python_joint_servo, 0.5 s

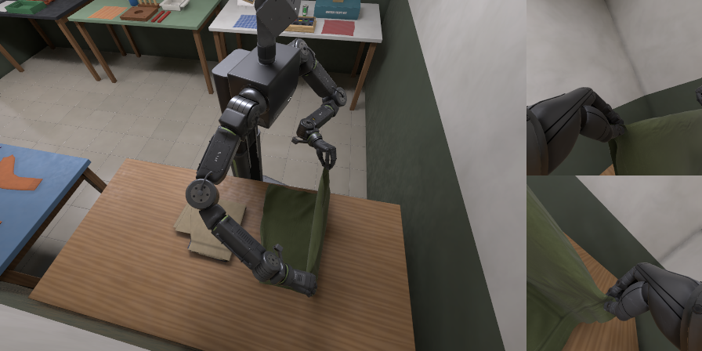R joints -3 73 -13 77 125 -26 -60, 497 -527 162, 30 8 -95, 92 24 31, 0, tips 12 29 104, 19 40 105, 4 40 106, -11 39 102, -23 40 92. L joints 41 22 -91 127 -42 -68 98, 385 -119 278, 53 -60 -60, -69 11 -72, 0, tips 12 -30 105, 17 -41 105, 3 -40 106, -11 -38 103, -23 -40 92. Torso joints 843. Base. Camera 466 -726 1045, -31 48 -82, 87 49 -4
right.servo_j([-0.056, 1.274, -0.231, 1.339, 2.183, -0.459, -1.048])
right.gripper.move(0.000)
right.move_thumb(0.012, 0.029, 0.104)
right.move_index(0.019, 0.040, 0.105)
right.move_middle(0.004, 0.040, 0.106)
right.move_ring(-0.011, 0.039, 0.102)
right.move_little(-0.023, 0.040, 0.092)
left.servo_j([0.711, 0.380, -1.588, 2.209, -0.728, -1.193, 1.709])
left.gripper.move(0.000)
left.move_thumb(0.012, -0.030, 0.105)
left.move_index(0.017, -0.041, 0.105)
left.move_middle(0.003, -0.040, 0.106)
left.move_ring(-0.011, -0.038, 0.103)
left.move_little(-0.023, -0.040, 0.092)
torso.move(0.843)
base.move(0.000, 0.000, 0.000)

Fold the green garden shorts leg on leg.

right.servo_j([-0.100, 1.215, -0.181, 1.304, 2.208, -0.478, -1.146])
right.move_thumb(0.015, 0.049, 0.096)
right.move_index(0.016, 0.028, 0.099)
right.move_middle(0.004, 0.032, 0.102)
right.move_ring(-0.011, 0.038, 0.102)
left.servo_j([0.550, 0.338, -1.579, 2.192, -0.798, -1.210, 1.643])
left.move_thumb(0.014, -0.042, 0.101)
left.move_index(0.017, -0.033, 0.102)
left.move_middle(0.004, -0.037, 0.104)
